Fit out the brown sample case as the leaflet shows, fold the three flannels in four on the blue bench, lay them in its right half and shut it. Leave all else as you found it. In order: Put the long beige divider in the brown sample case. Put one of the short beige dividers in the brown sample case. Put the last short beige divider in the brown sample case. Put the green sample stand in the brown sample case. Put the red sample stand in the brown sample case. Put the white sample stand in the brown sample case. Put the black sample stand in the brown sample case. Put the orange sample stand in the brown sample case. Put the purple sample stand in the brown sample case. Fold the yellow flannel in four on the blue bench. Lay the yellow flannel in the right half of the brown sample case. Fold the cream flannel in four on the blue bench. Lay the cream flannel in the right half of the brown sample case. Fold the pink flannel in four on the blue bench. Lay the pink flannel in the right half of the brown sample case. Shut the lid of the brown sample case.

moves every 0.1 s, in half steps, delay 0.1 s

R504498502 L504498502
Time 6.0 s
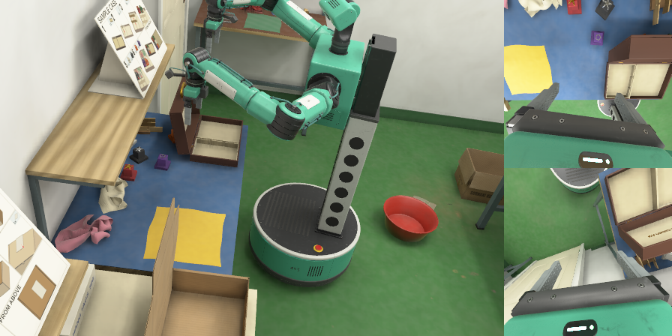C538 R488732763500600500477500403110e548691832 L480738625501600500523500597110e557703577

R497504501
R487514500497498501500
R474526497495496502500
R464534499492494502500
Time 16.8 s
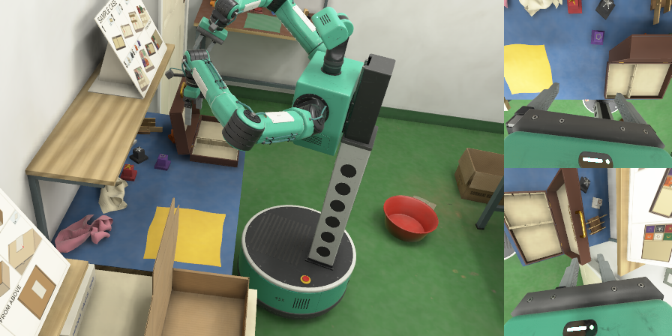C538 R477712702458591501409458502036e550672780 L480738625501600500523500597110e523693544

L513500518 B500513496
L513498518 B500512496
L511498517 B499512496
L512498516500498500500 B499511497
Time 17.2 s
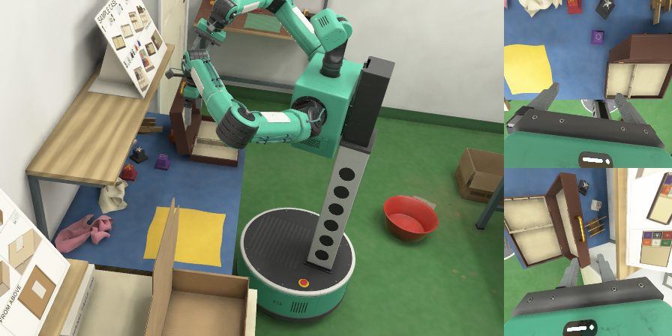C538 R476712698458591501409458503036e550672774 L480739625501600500524500597110e517690541

R504498500 L513496514 B500511497
L511496513 B500510497
L509498514 B500509497
L509500512500498500500 B500507498
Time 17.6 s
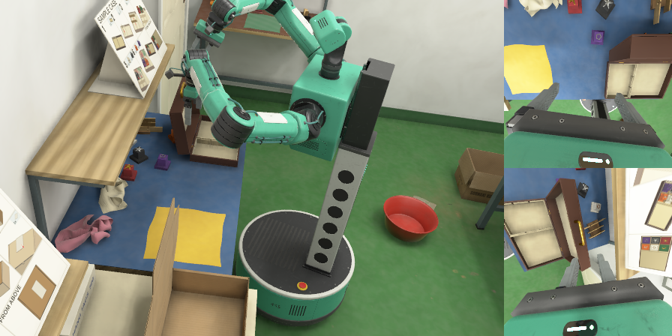C538 R475712695458591502409458504036e549672771 L480738625501600500524500597110e514688539

L510498510 B500507498
L509498509 B500506498
L508498506 B500505499
L506498506 B500504499
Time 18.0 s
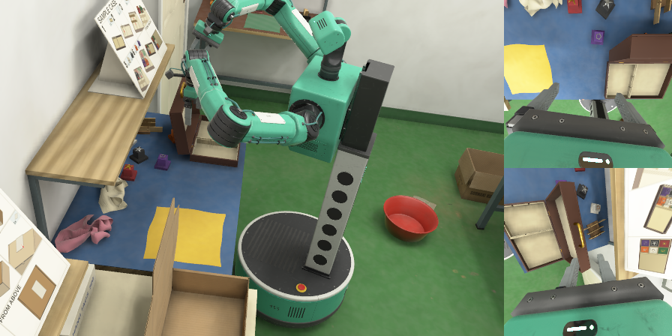C538 R474712693458591502409458504036e549672769 L480739625501600500523500597110e512688538

L505496507 B500504499
hold
hold
L504498502
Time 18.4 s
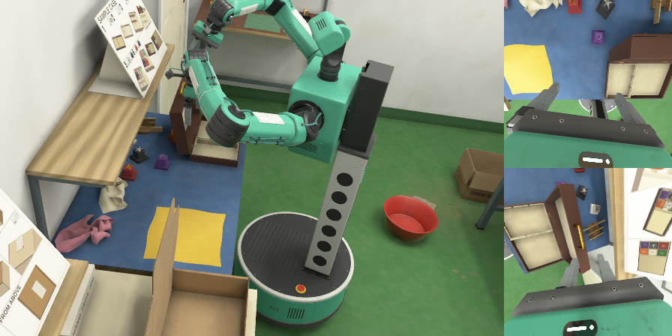C538 R474712692458591502409458504036e549672768 L480738625501600500524500597110e511687538

hold
hold
hold
R502502501 L502500501
R504512502e498516499 L504512502e498514504
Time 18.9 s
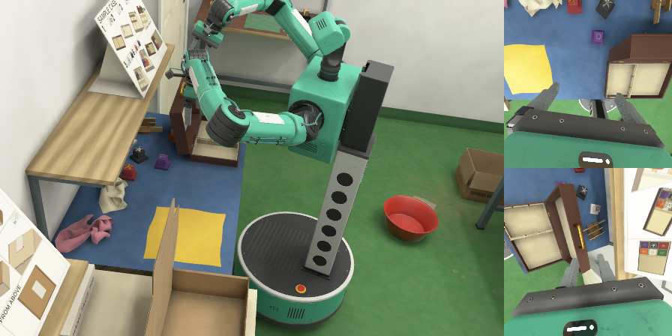C538 R474712692458591502409458504036e549672768 L480739625501600500524500597110e511687538

R504528502e498534499 L504530502e498532504
R504544502e497548501 L502544501e497544501
R502550501e496550500 L502548501e497546501
R502550501e496548500 L503550499e497548501
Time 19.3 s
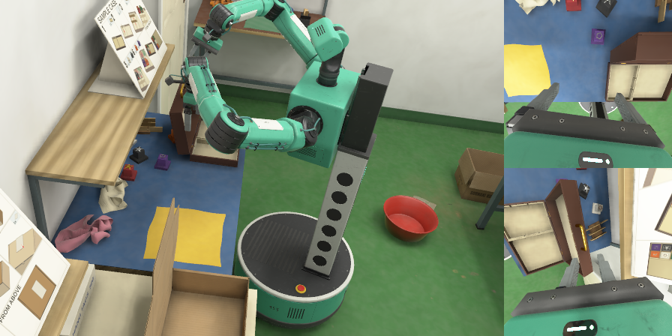C538 R474720692458591502409458504036e549678768 L480746625501600500524500597110e511693538

R504544502e497546501 L504544500e497544501
R504530500e499540497 L504530502e498538504
R504514502e500526496 L504512502e500524504
Re499510497
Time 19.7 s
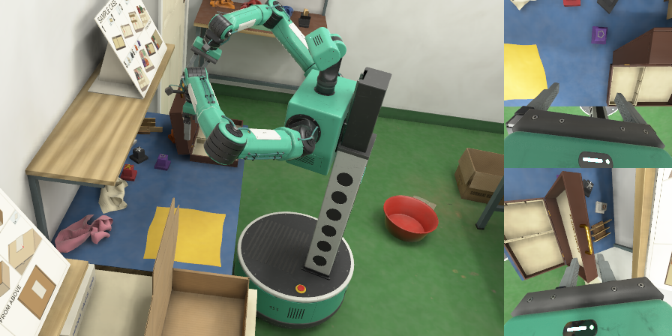C538 R474729693458591502409458505036e549688768 L480755625501600500524500597110e511704538

hold
hold
hold
R500504500500500500485 L497508501503498504460
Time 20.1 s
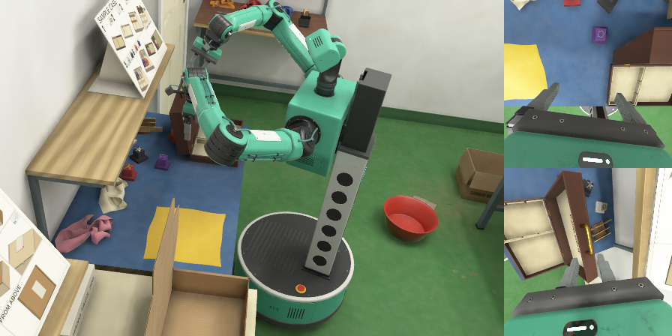C538 R474728693458591502409458505036e549688768 L480755625501600500524500597110e511703538

R496510500501500498500 L491518500505494507460
R491518500499500497500 L485528499507492513460
R488522501500500496500 L480534499509490516460
R486526501500500496500 L478540499511490517460
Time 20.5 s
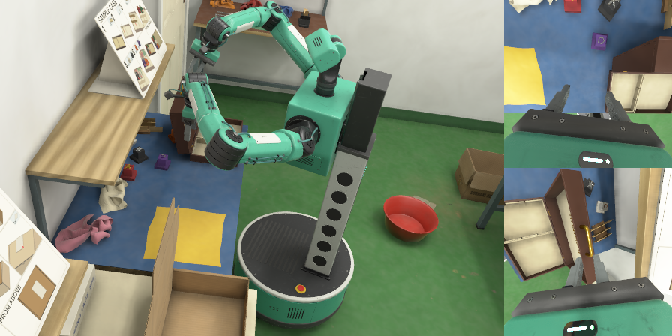C538 R472731692459591502409459505021e548690767 L477759625494600504519498598060e512706536

R487528500500502496500 L476542498513488518476
R486528501500502496500 L474544497514488521500e506548476
R484526500500500496500 L475544496512488520500e505550478
R487526500499500497500 L477540497513488518500
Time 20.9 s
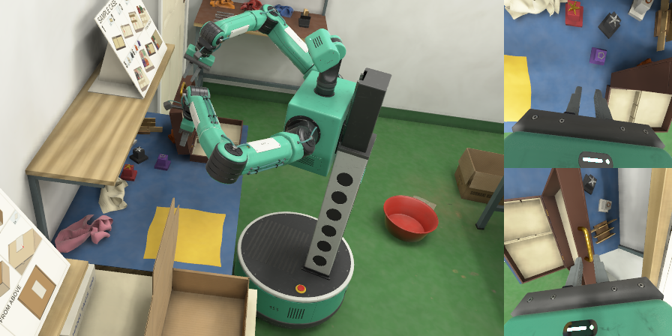C538 R468737692463593502407463505021e544693766 L471769624479597512511491599025e513715531

R488524501499500497500 L479534498511488517500
R490518501499500497500 L485526499509490514500
R493514501499500497500 L488520501506494510500
L496510500503498506500
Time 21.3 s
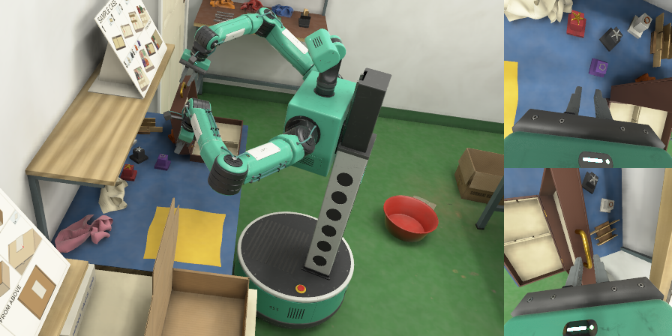C538 R465743692466594502406466505021e541697764 L466777623467593517505484599025e515723527

L502502501
hold
hold
hold
hold
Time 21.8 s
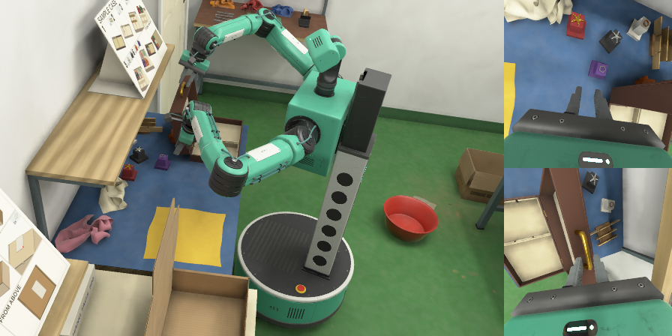C538 R465743692466594502406466505021e541697764 L466777623466593517505484599025e516723526

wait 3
R501506503
R499512502
R496514503
R497514501
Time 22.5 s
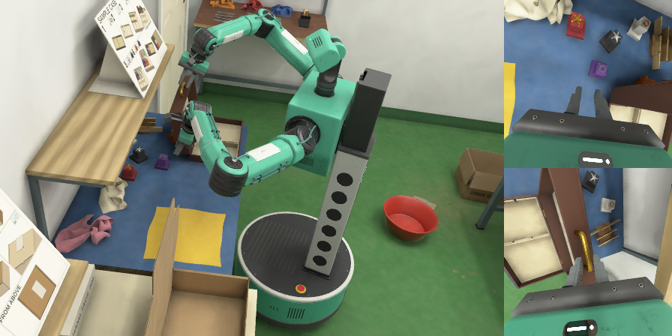C538 R464745692466594502406466505021e541697764 L466777623466593517505484599025e516723526

R497514501
R497512501
R499506502
hold
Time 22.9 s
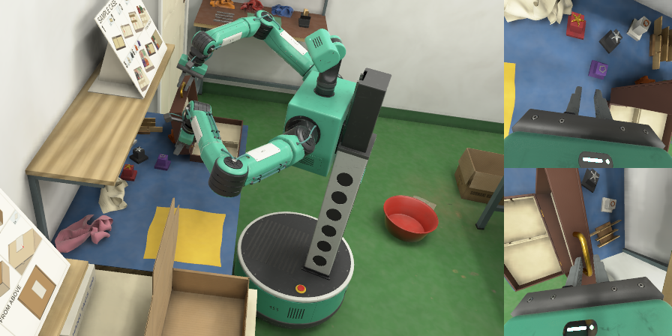C538 R463748692466594502406466505021e540699764 L466777623466593517505484599025e516723526

hold
R511496501501500503494
R520494501
R530492500500500504500
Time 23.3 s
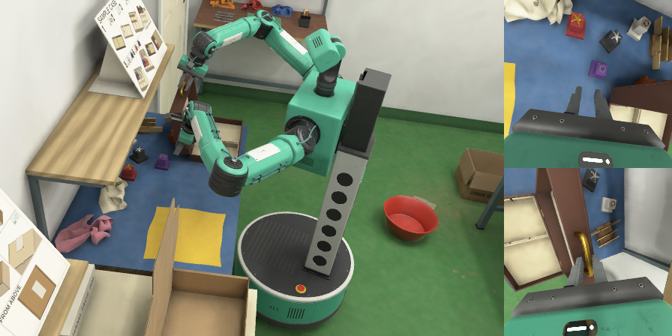C538 R464748692465594502407465505016e540699765 L466777623466593517505484599025e516723526

R537490499501500507500 L504496502
R544490499501500507500
R547492498501500507500
R548494499500500509500
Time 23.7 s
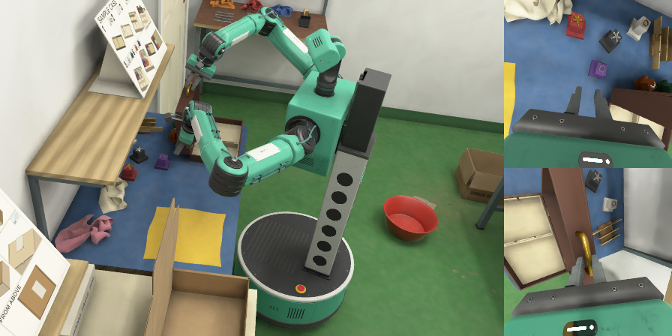C538 R473746692460591503409460505016e545696769 L466777623466593517505484599025e516723526

R548494499500500509500
R545496497499500506500e518484512
R540498497500500504500
R532500499500500504500
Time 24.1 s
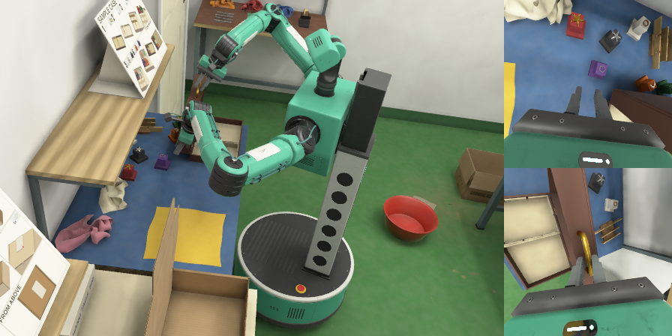C538 R481745691455589502411455505015e548693772 L466777624466593517505484599025e516723526

R522500501500500504500
R513500500 L502498501
hold
hold
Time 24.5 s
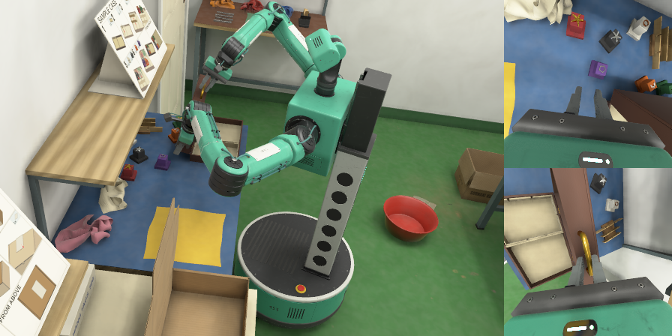C538 R485746691453588503412453505015e550692773 L466777623466593517505484599025e516723526

R502498501
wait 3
Le495514502
Le493524501
Le493526501
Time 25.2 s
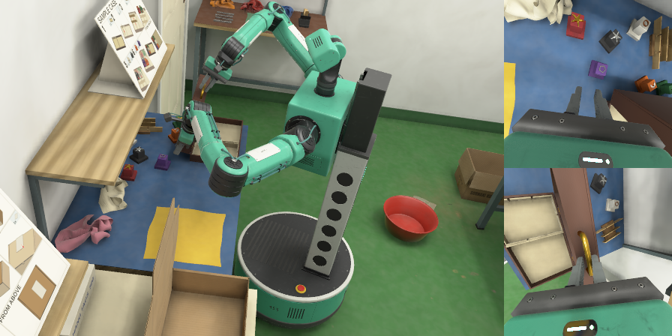C538 R485746691453588503412453505015e550692773 L466777623466593517505484599025e515724526

Le493524501
Le494526499
Le493526501
hold
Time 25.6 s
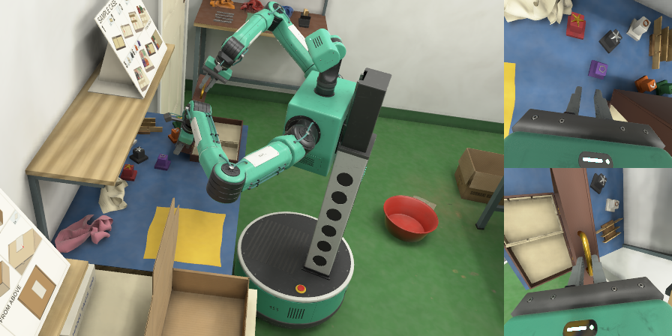C538 R485746691453588503412453505015e550692773 L466777623466593517505484599025e514731526

hold
hold
R513498500502500501500 L488500505500498500500
R526500498501500503500 L473504508
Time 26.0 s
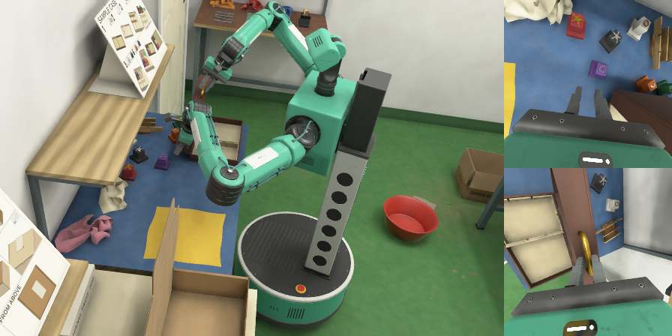C538 R484746691453588503412453505015e550691773 L466777623466593517505484599025e514732526

R538502498501500507500 L459508512502498501500
R548506499500500509500 L449510514
R558512497501500510500 L444510515504498502500
R561516496501500512500 L443512517504498500500
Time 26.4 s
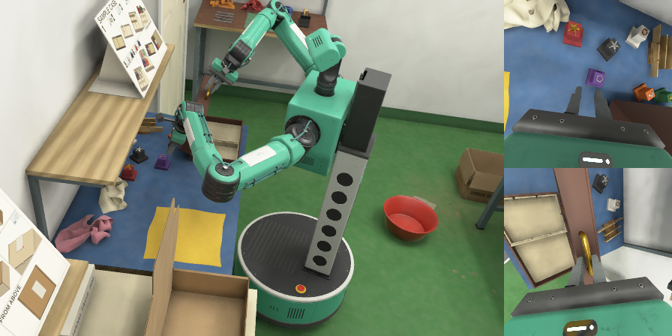C538 R492747690449586503414449505015e553690775 L458779625466592517504483598025e510731529

R561520496501500512500 L450512516503498499500
R561522496501500512500 L457510517502496501500
R560528498501500510500e508492498 L463510526499496502500
R558530497501500510500e505492496 L472510535497496501500
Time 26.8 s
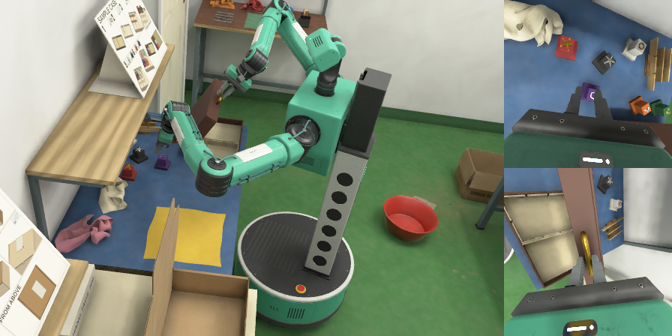C538 R506752689441580504420441504015e556687776 L445783629466592518501481598025e502731536

R551530498500500509500e498496492 L481510549496494500500
R544528499500500509500 L484510559496494500500
R534524500501500507500 L487510570497494501500
R525518500500500504500 L490508574497496501500e454484573
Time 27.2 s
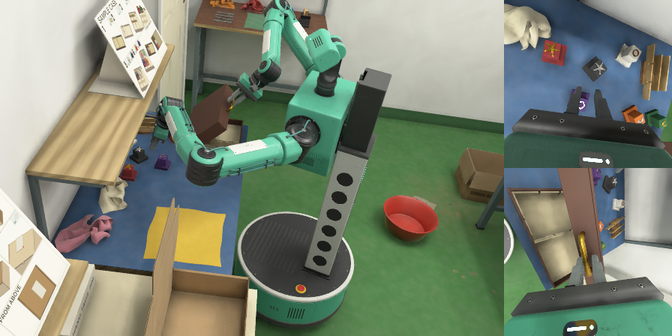C538 R515758689436576504424436504015e556686775 L441785638466593515498483599025e495730545

R514510499 L493508576497496501500
L493506576497494501500
L492508570496494500500
L490508565495496502500
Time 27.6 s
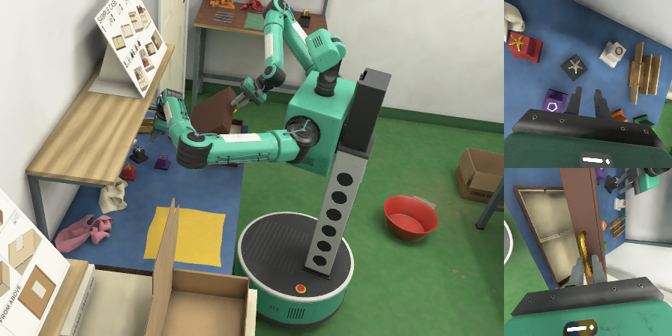C538 R518761689434575504425434504015e554687773 L438788655465593511494486599025e486727560

L489506562495496502500
L487506561494496499500e474492582
L487506561494494499500
L489504562493494501500
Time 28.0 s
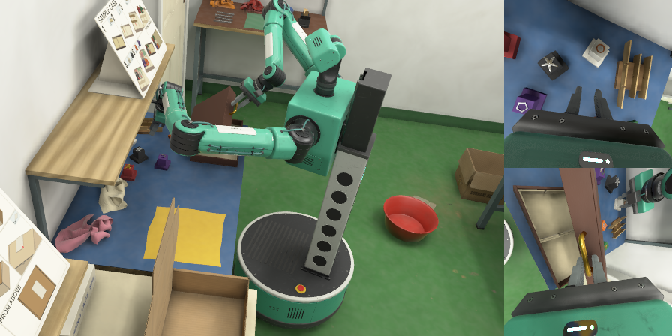C538 R518761689434575504425434504015e554687773 L435790668465594506490490599025e480726576

L490504561493496501500
L490504561494496499500
L490504556494496499500
L492504553493496501500
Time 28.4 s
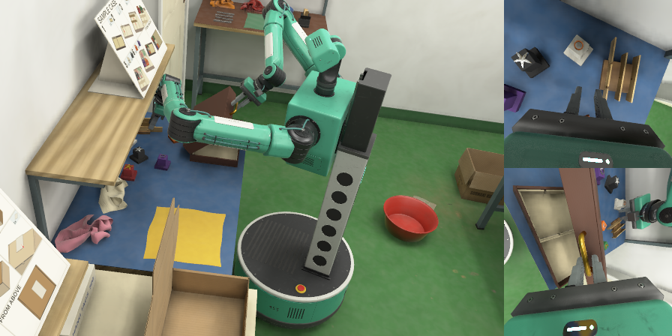C538 R518761689434575504425434504015e554687773 L432791683466594499486496599025e476726597

L493502542495496502500
L497500530497496501500
L499498515e500498525
L500498504500500500500
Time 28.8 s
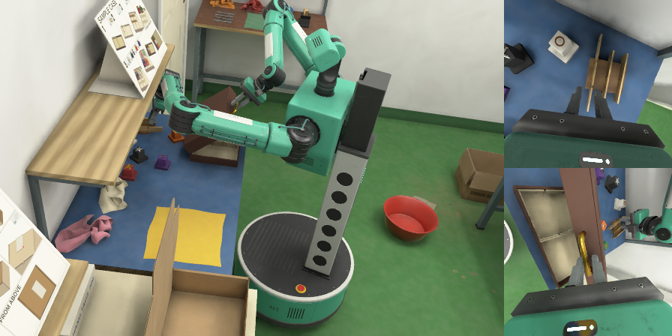C538 R518761689434575504425434504015e554686773 L430792691466594495483500599025e475727605

hold
hold
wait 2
R501500498501500503500
hold
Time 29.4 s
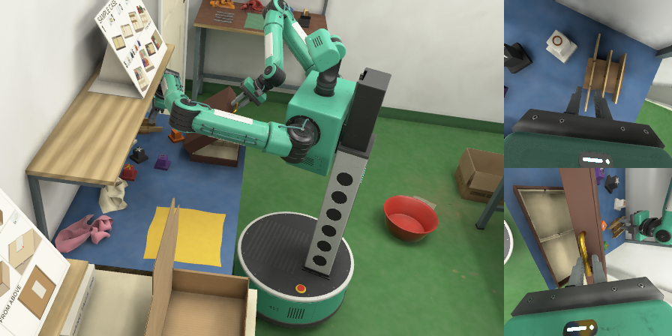C538 R518761689434575504425434504015e554686773 L430792691466594495483500599025e475726606

R501498498500500500500
hold
hold
L496502500500500500494
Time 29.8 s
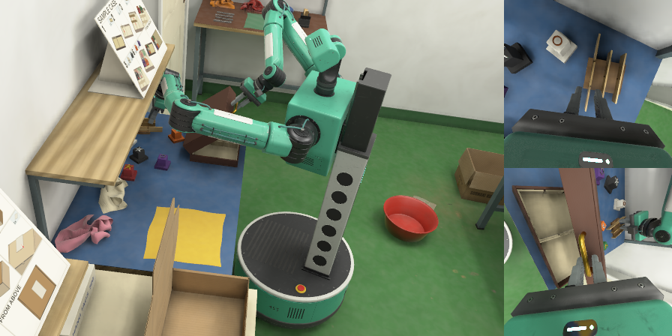C538 R518761689434575504425434504015e554686773 L430792691466594495483500599025e475726606

L490506501
L483510502500502500500
L480514503
L479520500
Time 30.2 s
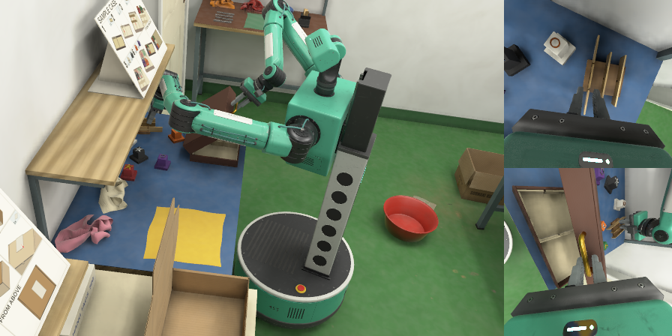C538 R518761689434575504425434504015e554686773 L428794692466594495484500599019e475727607

L482524499
L487524500
L491522500499502502500
L494520499
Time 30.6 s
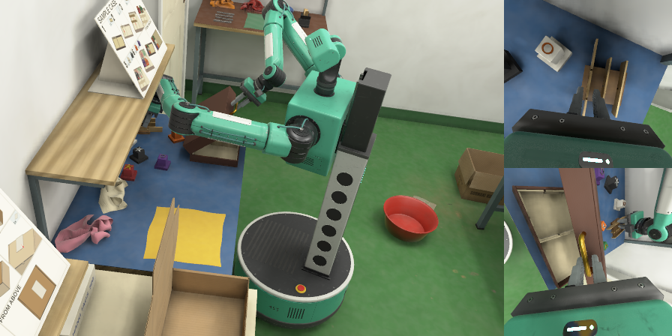C538 R518761689434575504425434504015e554686773 L423799692467594495484500599019e475731609

L496516498500500500500
hold
hold
hold
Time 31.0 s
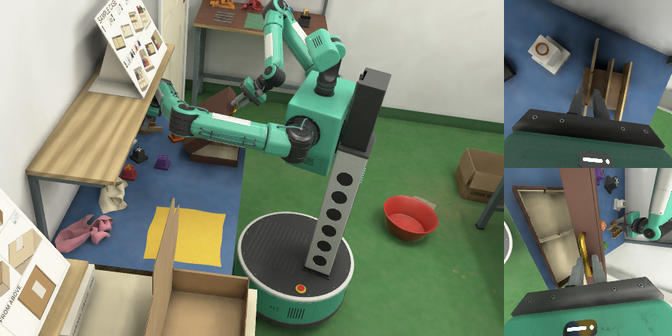C538 R518761689434575504425434504015e554686773 L422803691466594495485500599019e474733609

hold
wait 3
L503496499500500500481
hold
hold
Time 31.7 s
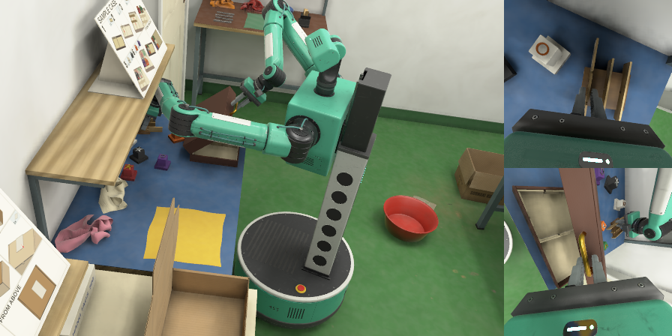C538 R518761689434575504425434504015e554686773 L422802691466594495485500599003e475733609

hold
hold
hold
L503492499
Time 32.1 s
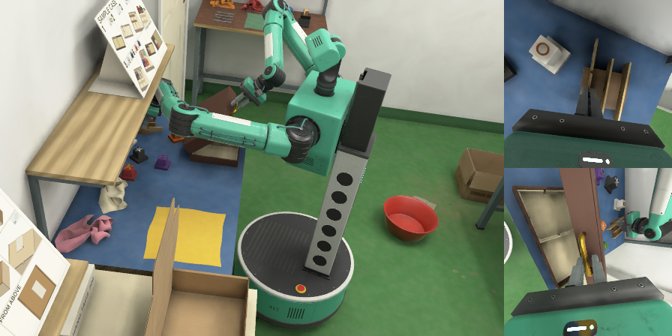C538 R518761689434575504425434504015e554686773 L422802691466594495485500599003e475733609

L503484499
L502480501e502488505
L502480501
L502480501
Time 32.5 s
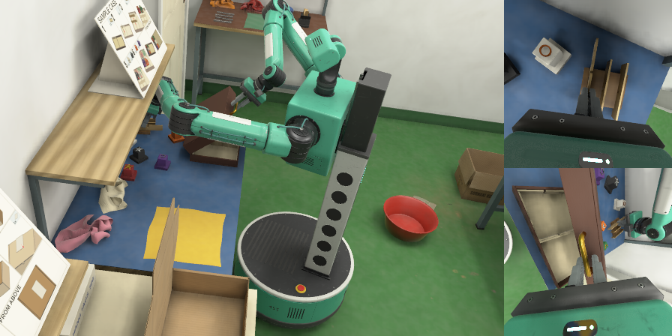C538 R518761689434575504425434504015e554686773 L422799692466594495485500599003e475730609

L501482498
L501488498
hold
hold
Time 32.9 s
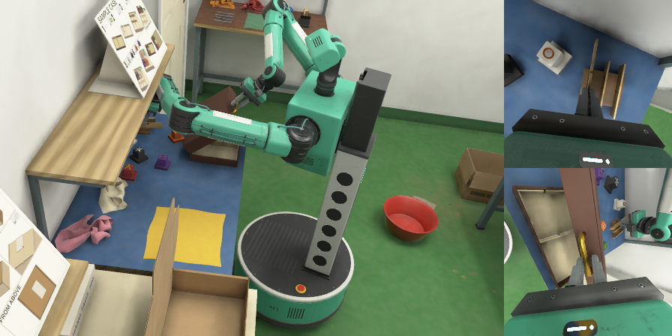C538 R518761689434575504425434504015e554686773 L422797691466594495485500599003e475730609

R500500500
R497500501 L497498501 B498500500
R492498502 L492498502 B495499500
R486498501 L487498502 B492498500
R483498502 L483496502 B490497500
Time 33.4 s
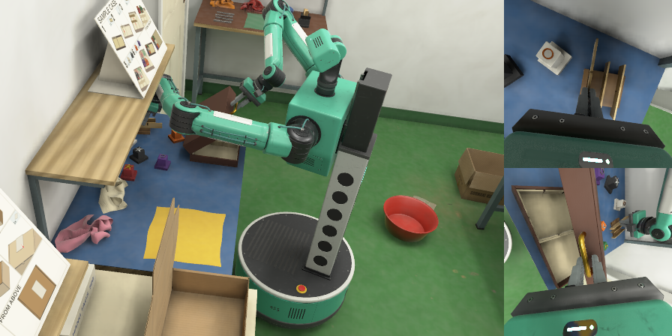C538 R517761689434575504425434504015e556687773 L422797691466594495485500599003e477730609

R478498504 L478496504 B488497500
R475498505 L475498505 B487497500
R475498505 L475498505 B487497500
R478498504 L476498503 B487497500
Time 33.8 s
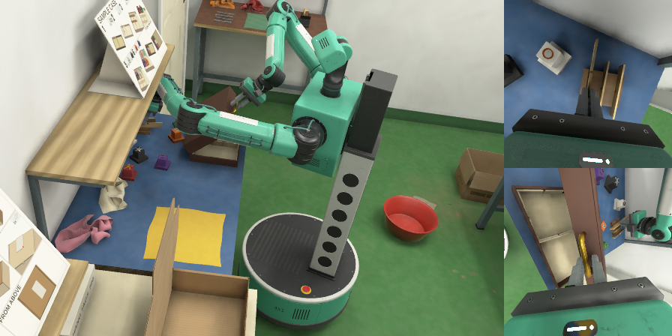C538 R517761689434575504425434504015e559689773 L422797691467594495485500599003e481731611

R480498503 L480498503 B489497500
R485498503e501502503 L486498501 B491498500
R490498501 L490498501 B494499500
hold
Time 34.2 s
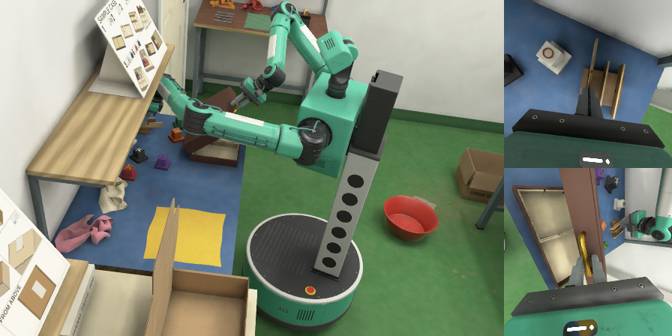C538 R518761689434575504425434504015e564690773 L422797691466594495485500599003e486732614

hold
hold
hold
hold
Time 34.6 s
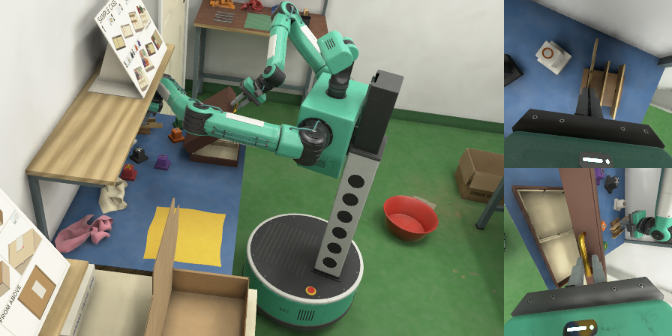C538 R517761689434575504425434504015e565690773 L422797691466594495485500599003e486733614

L513488498504502502500
L520480497507502504500
L528470495512504504500
R504498502 L532468492514506503500
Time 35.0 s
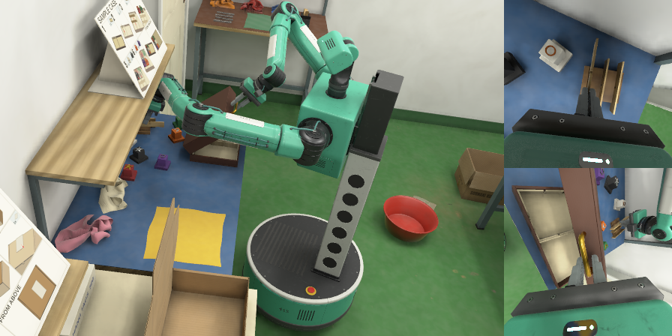C538 R518761689434575504425434504015e564689773 L426794691464593500487495599003e486731608

L531470489516508504500
R503498499 L525476486516508504500
L518480475519508503500
L513484464519510503500
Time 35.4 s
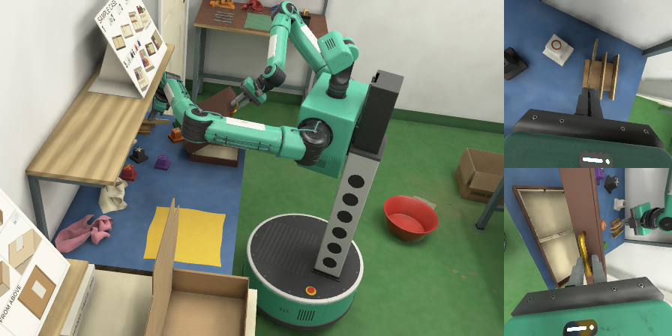C538 R518761689434575504425434504015e565690773 L431789689462592511492484598003e486729598

L510486456519510503500e509506423
L509486455517510502500
R502498501 L509488453512510502500
L512490452508508502500
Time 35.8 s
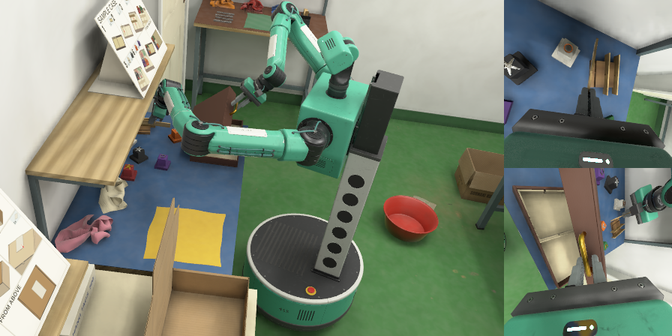C538 R518761689434575504425434504015e565689773 L433786678461588527501471596003e490731577

L513490450503504499500
L512490448499502497500
L510490444496502498500
L511492442495502497500e517494459
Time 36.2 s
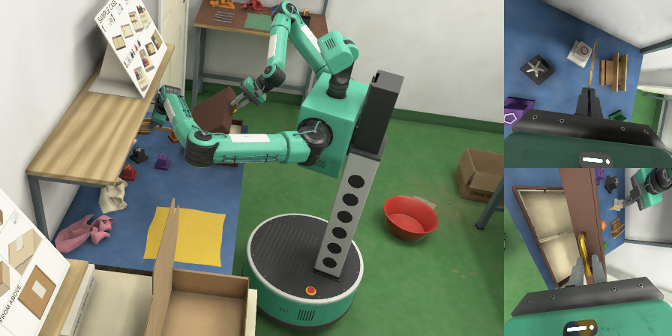C538 R518761689434575504425434504015e565690773 L435785668462588529503470595003e492732568

L512492440495504497500e519490460
R502496501 L513492441e520498459
R495492502498500499500 L513492441496502498500
R487484502499500497500 L515492442495502497500
